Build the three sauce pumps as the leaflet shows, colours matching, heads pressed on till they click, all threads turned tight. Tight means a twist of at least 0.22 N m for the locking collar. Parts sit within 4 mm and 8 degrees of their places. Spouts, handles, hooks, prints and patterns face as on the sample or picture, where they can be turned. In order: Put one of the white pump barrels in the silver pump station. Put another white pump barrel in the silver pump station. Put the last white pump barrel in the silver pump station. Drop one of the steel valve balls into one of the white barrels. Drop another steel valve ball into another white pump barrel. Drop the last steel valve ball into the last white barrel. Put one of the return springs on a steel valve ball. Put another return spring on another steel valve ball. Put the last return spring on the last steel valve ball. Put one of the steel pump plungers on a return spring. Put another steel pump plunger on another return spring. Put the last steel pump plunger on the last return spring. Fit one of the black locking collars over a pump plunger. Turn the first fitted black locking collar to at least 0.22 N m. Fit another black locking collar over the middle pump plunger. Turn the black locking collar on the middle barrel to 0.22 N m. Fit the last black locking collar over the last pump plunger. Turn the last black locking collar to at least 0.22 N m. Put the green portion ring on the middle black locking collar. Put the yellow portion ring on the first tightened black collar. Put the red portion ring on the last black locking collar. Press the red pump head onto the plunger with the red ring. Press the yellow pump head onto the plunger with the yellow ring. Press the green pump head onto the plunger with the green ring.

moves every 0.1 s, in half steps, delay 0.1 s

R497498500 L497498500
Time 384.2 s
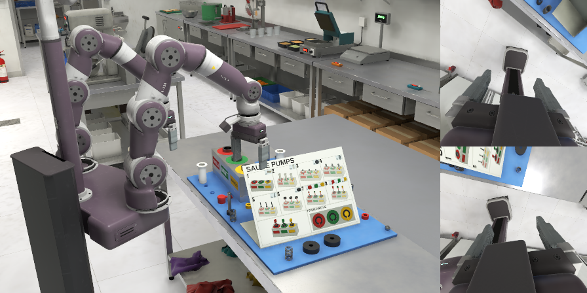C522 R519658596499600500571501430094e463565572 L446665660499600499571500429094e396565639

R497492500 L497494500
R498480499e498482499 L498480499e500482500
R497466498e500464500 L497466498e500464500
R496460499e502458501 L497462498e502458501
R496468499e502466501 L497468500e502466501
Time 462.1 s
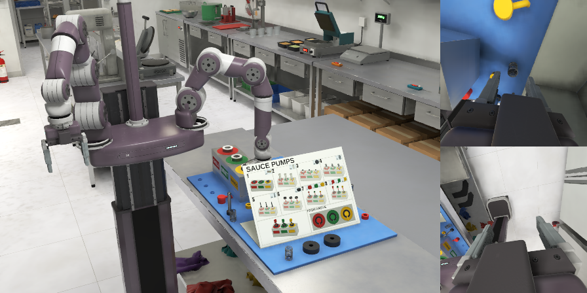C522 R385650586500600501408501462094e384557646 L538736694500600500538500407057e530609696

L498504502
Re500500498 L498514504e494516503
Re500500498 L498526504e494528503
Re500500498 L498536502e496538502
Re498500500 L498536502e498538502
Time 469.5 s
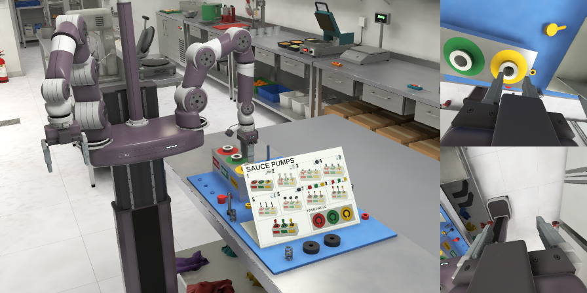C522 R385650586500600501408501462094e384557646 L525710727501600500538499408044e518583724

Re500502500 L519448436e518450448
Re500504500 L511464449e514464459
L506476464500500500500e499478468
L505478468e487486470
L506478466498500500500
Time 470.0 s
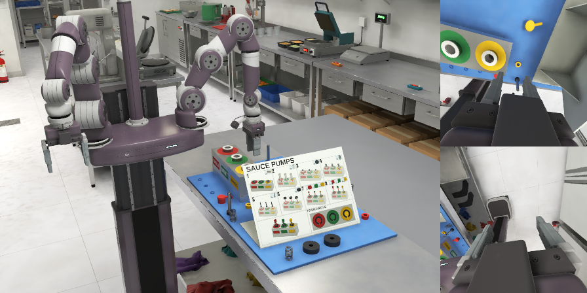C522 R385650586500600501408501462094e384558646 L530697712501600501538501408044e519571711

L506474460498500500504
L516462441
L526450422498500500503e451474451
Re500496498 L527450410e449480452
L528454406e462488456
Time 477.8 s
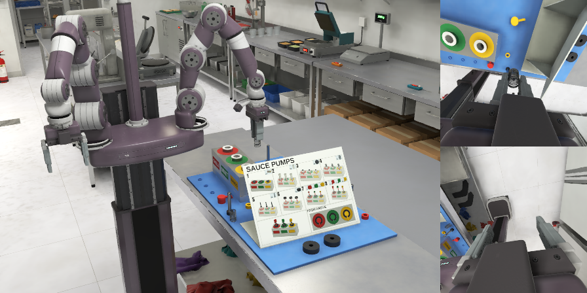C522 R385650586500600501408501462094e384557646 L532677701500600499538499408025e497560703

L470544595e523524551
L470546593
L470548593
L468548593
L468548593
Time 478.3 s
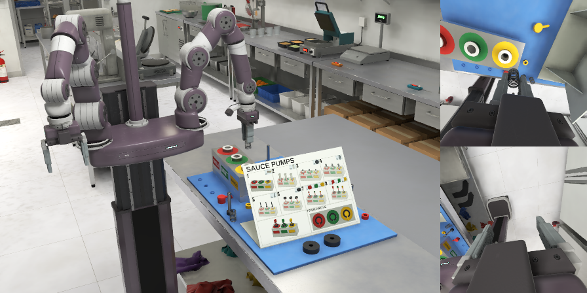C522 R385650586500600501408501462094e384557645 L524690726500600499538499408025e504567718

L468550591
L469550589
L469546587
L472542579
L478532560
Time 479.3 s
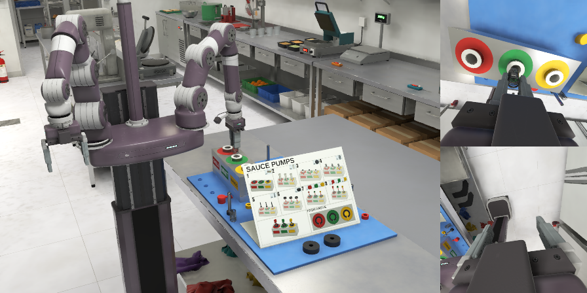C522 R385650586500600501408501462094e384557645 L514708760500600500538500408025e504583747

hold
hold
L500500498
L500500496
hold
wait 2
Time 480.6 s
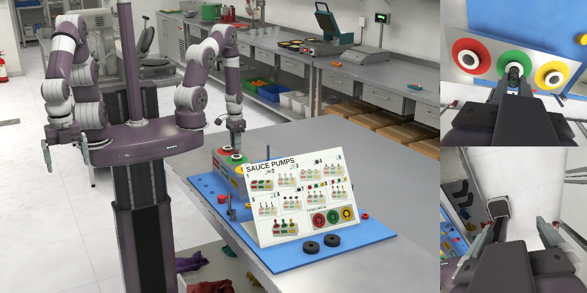C522 R385650586500600501408501462094e384557646 L514710759500600500538500408025e505585748

L500510498
L500510500
L498508500
L498508498
L500510498
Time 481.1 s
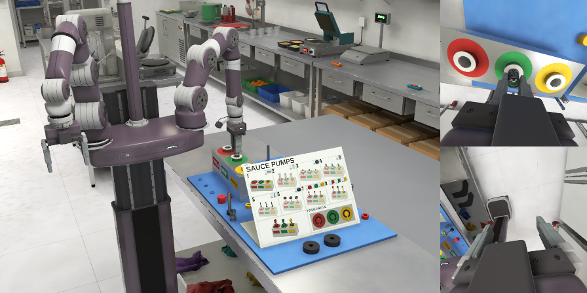C522 R385650586500600501408501462094e384557646 L515713758500600500538500408025e507587749

L500510498
L498510498
L498510500
L498510500
L498510500
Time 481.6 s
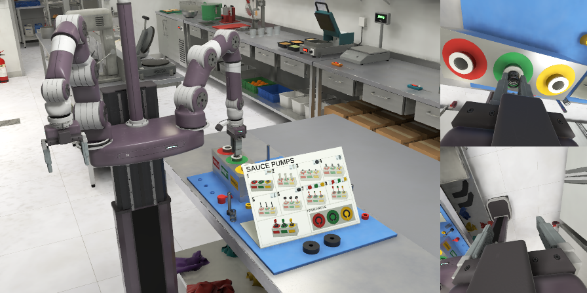C522 R385650586500600501408501462094e384557646 L515717758500600500538500408025e508590750

L500508500
L500508498
hold
hold
L498498500500500500516
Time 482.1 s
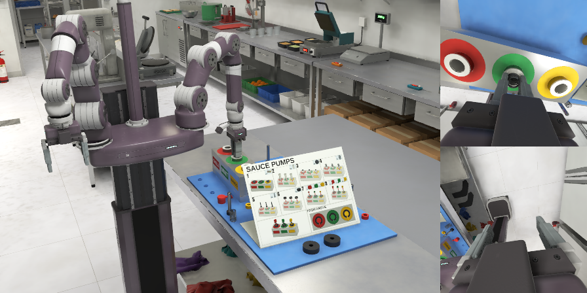C522 R385650586500600501408501462094e384557646 L515719758500600500538500408025e508593751

hold
hold
L500488498500502500500
L500472496502508500500
L504454480502516500500e493458469
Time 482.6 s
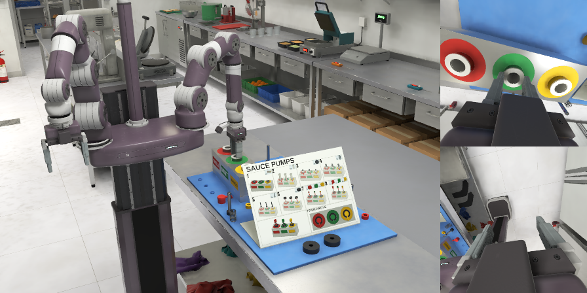C522 R385650586500600501408501462094e384557646 L515718758500600500538500407041e508592750

L509442457500520500505e493448447
L513440433500524500500e497444429
L519446414500526500510
L520454406500526502500
L520458404498524502514
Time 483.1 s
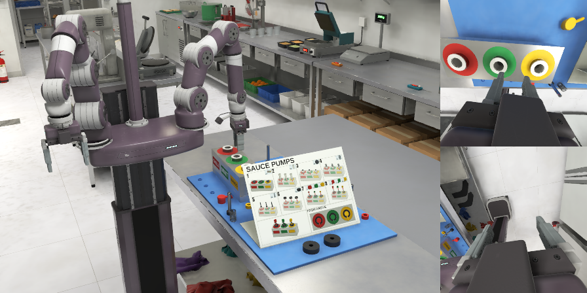C522 R385650586500600501408501462094e384557646 L517704745501600501519501402041e507579736

L520458404498524500500
L520460404498526500500
L518460403498526500500
L518458401498524500500
L514458401498524500500
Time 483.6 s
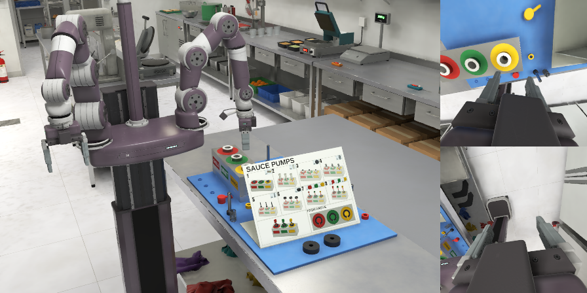C522 R385650586500600501408500462094e384557646 L523693720500600502496502400055e504568714

L509460398496526502500
L498464399496526502500
L488468400496524500500
L478472405496524500500
L467476410498526502500
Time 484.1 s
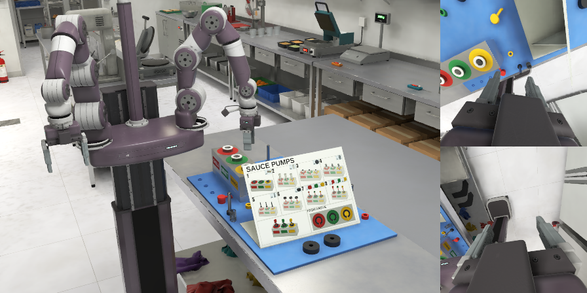C522 R385650586500600501408500462094e384557646 L524683693501600502473502404055e495562698

L467482428498522502500
L475488449496516502500
L487494470496510502500
L495498489
hold
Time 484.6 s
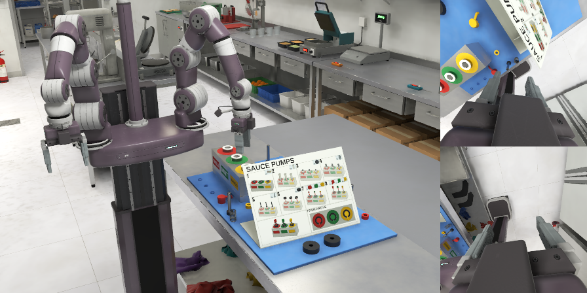C522 R385650585500600501408501462094e384557646 L517679677501600501456501410055e488560693

hold
hold
hold
B499500500
B490500500
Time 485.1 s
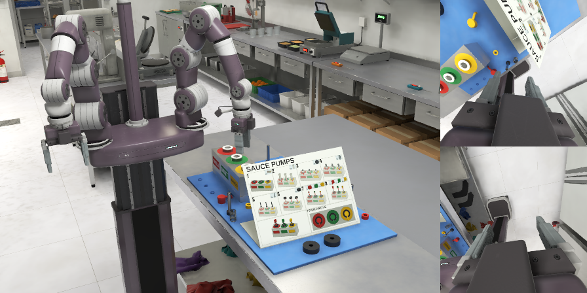C522 R385650586500600501408501462094e384557646 L517679677500600500456500410055e488560693

B475499500
B460499501
B451499501
B450499501
B455499501
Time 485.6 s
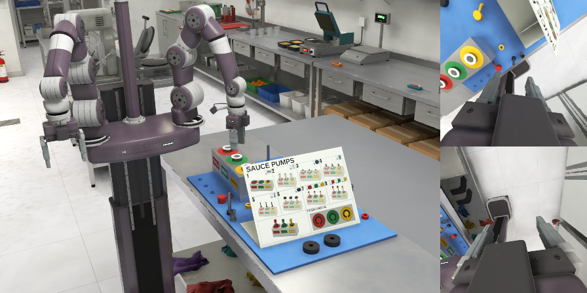C522 R379650599500600501408501462094e378557661 L511679690500600500456500410055e481560708

B467499501
B484499500
hold
hold
hold
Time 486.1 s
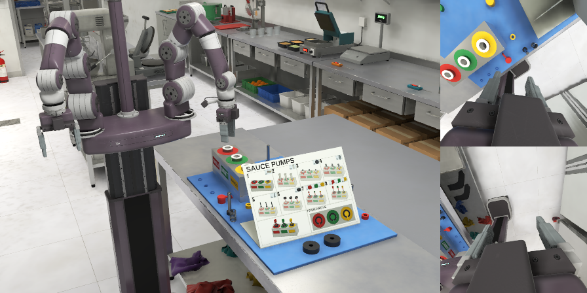C522 R372649614500600501408501461094e372557671 L505679705500600500456500410055e477561720

hold
hold
hold
hold
hold
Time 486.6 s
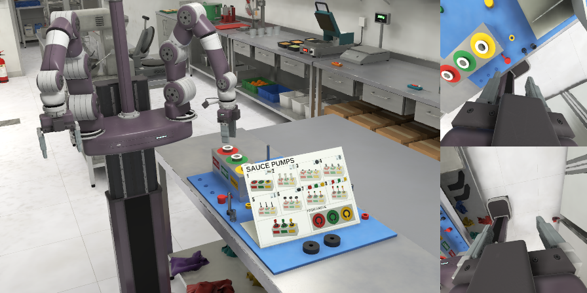C522 R373649613500600501408501462094e372557673 L505678705500600500457500410055e476560721

hold
hold
R500504502 L500504502
R497516506e500518500 L498516504e500518500
R498532504e500536502 L498532504e498534502
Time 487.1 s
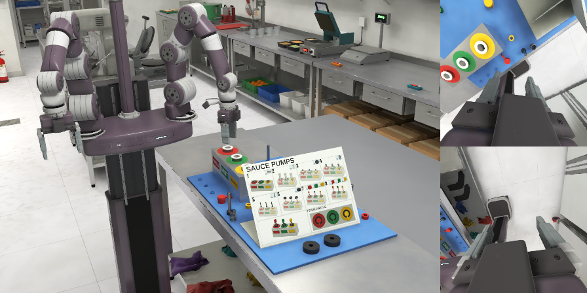C522 R373650612500600501408501461094e372557672 L505679703500600500456500410055e477561720

R500544502e500544500 L500544502e500546500
R500550500e500542496 L500550500e508546497
R500548500e500542496 L500548500e508544497
R500540500e500542500 L500540500e500542500
R500536502e500540502 L500538502e498540502
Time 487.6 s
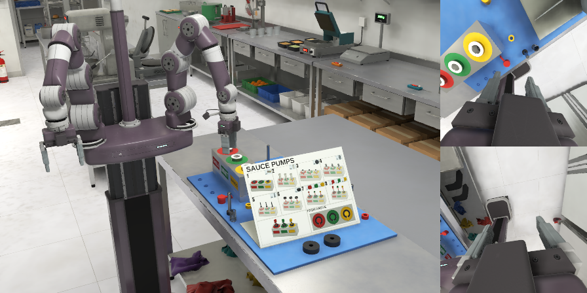C522 R373662612500600501408501461094e372568671 L505691704500600500456500410055e478572719

R498536502e500540502 L498538502e498540500
R498538502e500542500 L498538502e500540500
R500536502e500542502 L500536502e496540502
R500528500e499538506 L500528502e487536507
Re500522504 Le489520505
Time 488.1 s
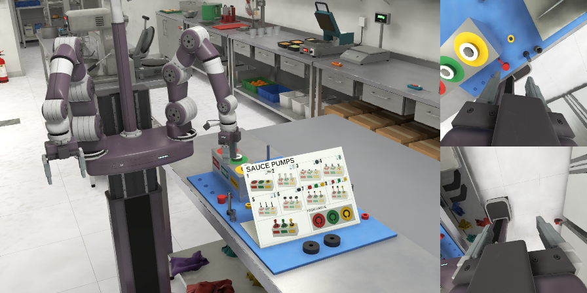C522 R373673613500600501408501461094e372579672 L505702704500600500456500410055e477583720

hold
hold
hold
R500502502
L500502500
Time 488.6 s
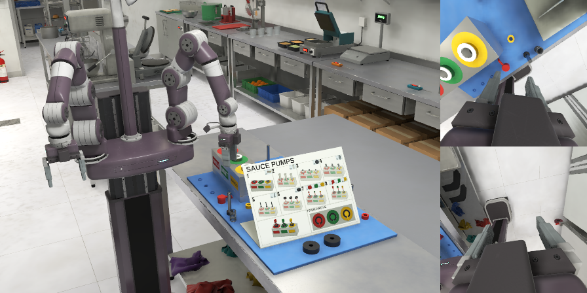C522 R373674612500600501408501461094e372582672 L505703704500600500456500410055e476585720

L499508490500504500500
L500518478500508500500
L502530460500512500500
L504542442500516500500
L506546428498518500500
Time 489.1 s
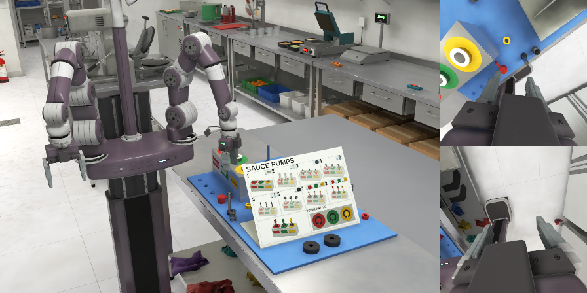C522 R373675613500600501408501461094e372582672 L505707699500600501452501412055e480588716

L504548422498518500500
L502556428498518500500
L499564438498518500500
L499570458498518500500
L498570478496518500500
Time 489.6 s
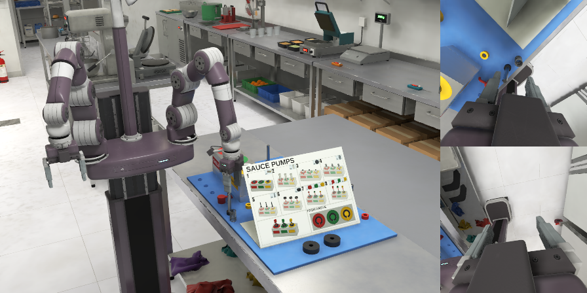C522 R373675612500600501408501461094e372582672 L506722680500600501437501422055e490600697

L499558492496516500500
L500538500498512500500
L500518502
hold
L498500502
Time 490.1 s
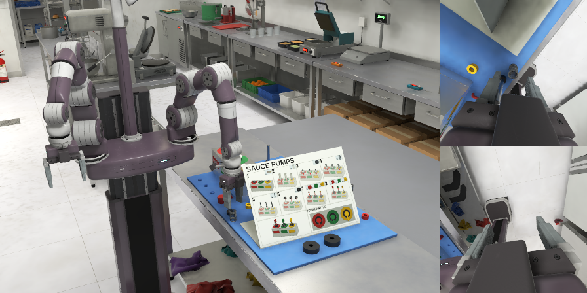C522 R373675612500600501408501461094e372582672 L506736677500600500428500430055e496610689

hold
hold
hold
L500498504
L499498506
hold
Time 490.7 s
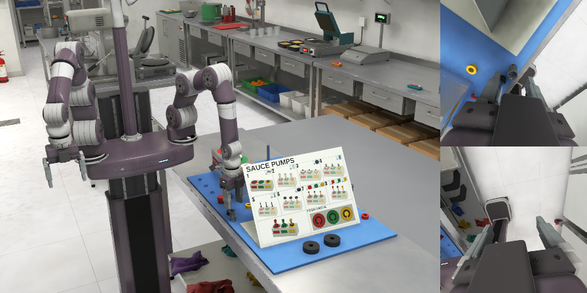C522 R373675612500600501408501461094e372582672 L506736677500600500428500430055e496611689

hold
hold
L496508504
L493520507
L495532506
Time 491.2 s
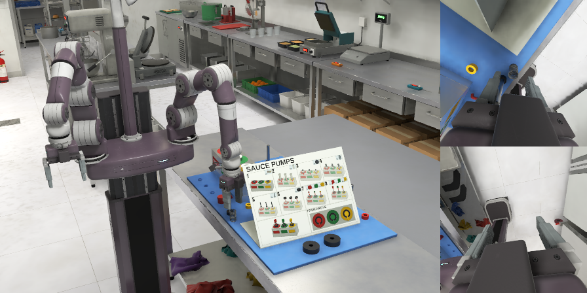C522 R373675612500600501408501461094e372582672 L506737677500600500428500430055e497611688

Re498500500 L498540504e507538491
L498534502e505534492
Re500500498 L498524502e502524496
hold
L500502502
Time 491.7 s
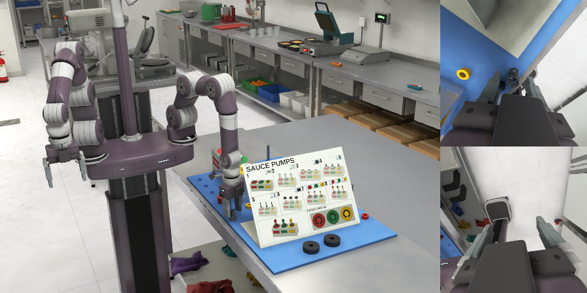C522 R373675612500600501408501461094e372582672 L505746678500600500429500430055e499619686

hold
L500498502500500500462
hold
hold
hold
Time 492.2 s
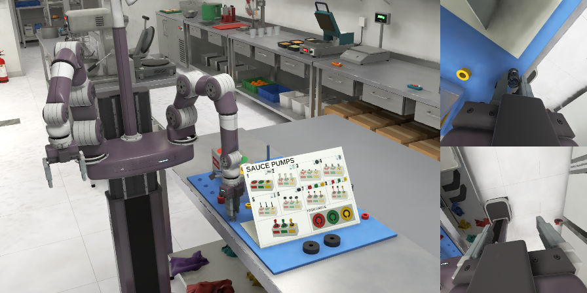C522 R373675612500600501408501461094e372582672 L506746678500600500429500430026e499620686

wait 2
L498480502500496500500
Re500500502 L500456502500488500500e491460509
L499428506500482500500e479436524
Re500498496 L501408510500478500500e467422543
L502398518500474500500
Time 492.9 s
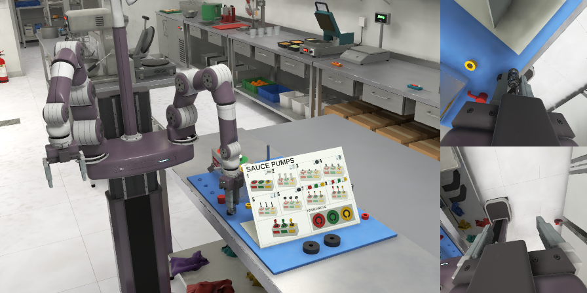C522 R373675612500600501408501461094e372582672 L506735678500600500436500423026e496612689

L503396528500474500500
L507402547502474500500
L511414566502474502500
R500498502 L515442586502474502500
L517468602502474500500
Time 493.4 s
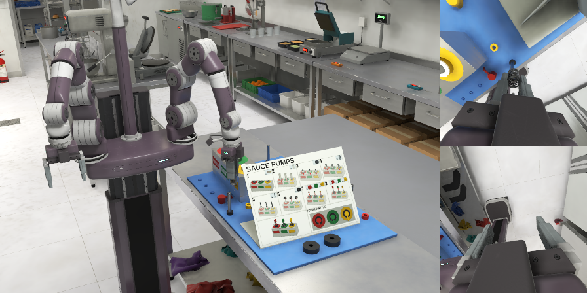C522 R373675612500600501408501461094e372582672 L508710690500600499456499410026e484591709

L516488610502474498500
L514500612502474498500
L512502614504474500500
L508498613504474500500
L502494615504474500500
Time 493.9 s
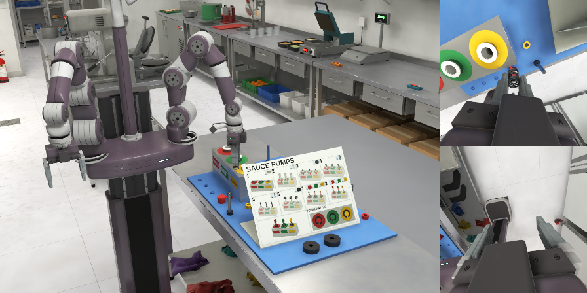C522 R373675612500600501408501461094e372582672 L512707719500600499479499402026e482587724

L498490614504474498500
L492484614504474498500
L488480613504474500500
L486482615504474502500
L484486613504474502500
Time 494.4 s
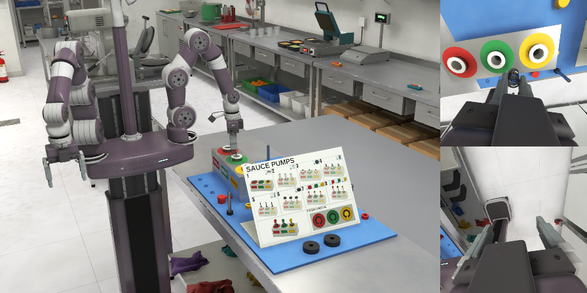C522 R373675613500600501408501461094e372582672 L510704749501600499503499400026e479586737

L482494613504474500500
L482504613502474500500
L481516605502474502500
L482526595504474502500
L486524573504480500500
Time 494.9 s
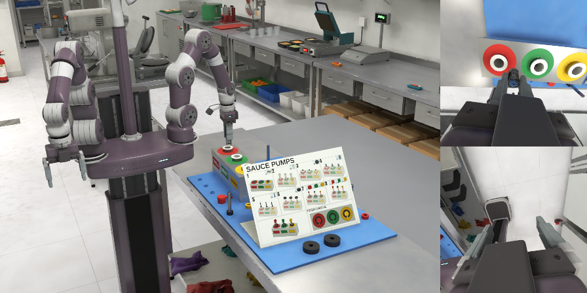C522 R373674613500600501408501461094e372582672 L506705778500600499527499404026e479588750

L491516547502486500500
L493508523502492500500
hold
hold
hold
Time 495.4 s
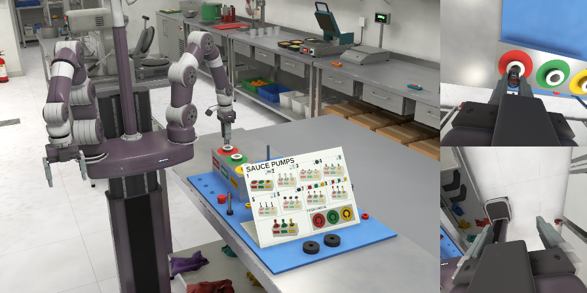C522 R373674613500600501408501461094e372582672 L504708787500600500535500406026e481592758

hold
hold
L500500498
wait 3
L500500498
L502506496
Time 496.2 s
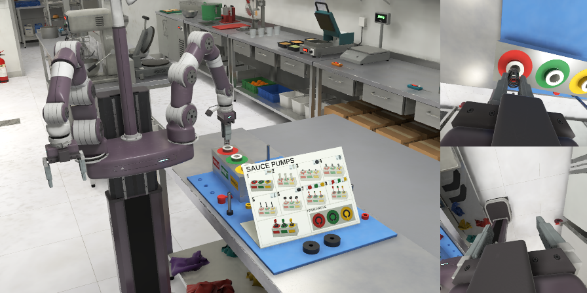C522 R373674613500600501408501461094e372582672 L505709786500600500535500406026e481592758

L502508496
L502508496
L502508496
L502510498
L500510500
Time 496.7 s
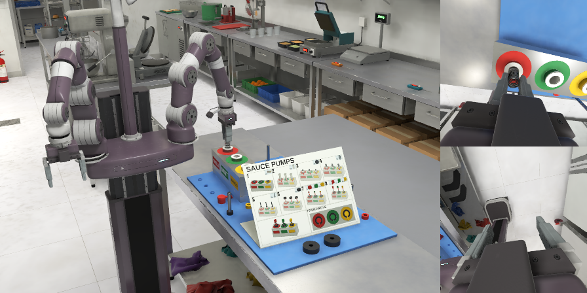C522 R373674613500600501408501461094e372582672 L505711786500600500535500406026e483593759

L500510500
L500510500
L500510498
L498510498
L498510500
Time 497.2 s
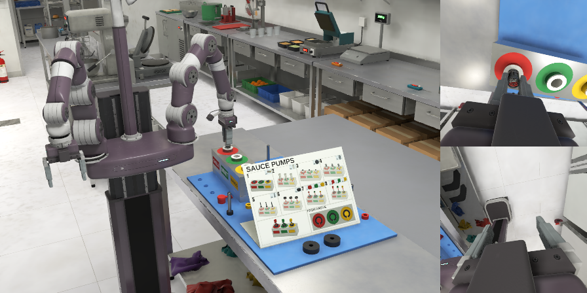C522 R373674613500600501408501461094e372582672 L506714786500600500535500406026e485595761

L500510500
L500510500
L500510498
L498510498
L498510498
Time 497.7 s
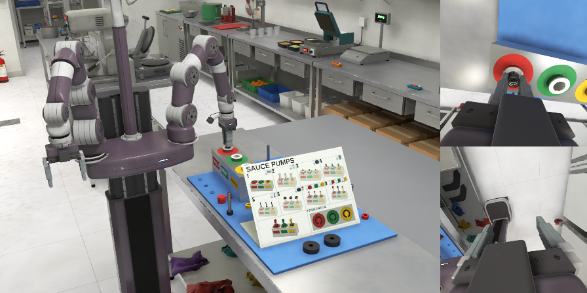C522 R373674613500600501408501461094e372582672 L506717786500600500535500407026e486597763

L498508500
L500504500
hold
hold
L498498498500500500515
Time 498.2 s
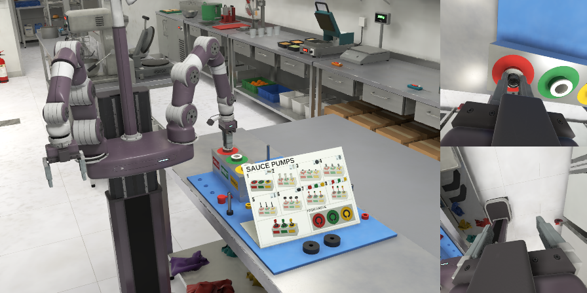C522 R373674613500600501408501461094e372582672 L506719786500600500535500406026e487598764

hold
hold
L500500500
L500496500
L500482500
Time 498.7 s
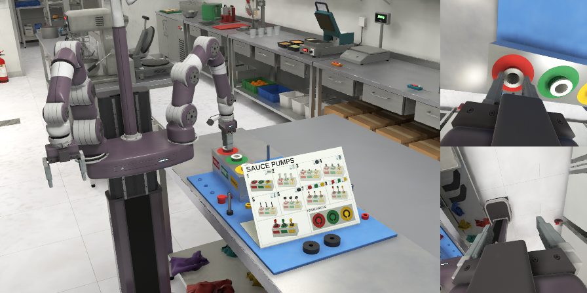C522 R373674613500600501408501461094e372582672 L506719785500600500535500406041e487598764

L506468503
L533464514
L563470527500500500503
L583486537
L590500542
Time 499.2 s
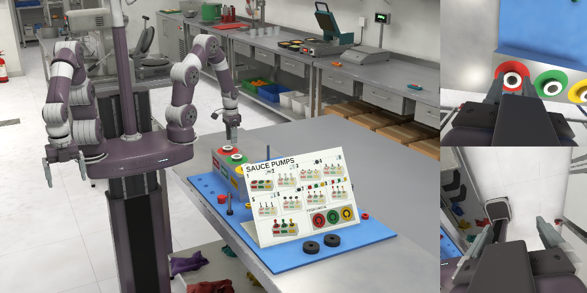C522 R373675613500600501408501461094e372582672 L513712789500600500536500407044e488596762

L592512544
L590520546
L585526547
L583528547
L582528545
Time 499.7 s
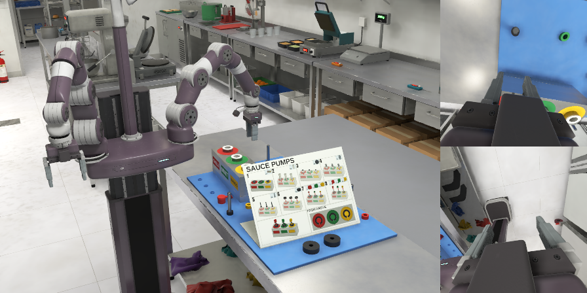C522 R373674613500600501408501461094e372582672 L537716801499600499535500407044e502608769

L574524542
L555520532
L534512520
L515504510
L502500502
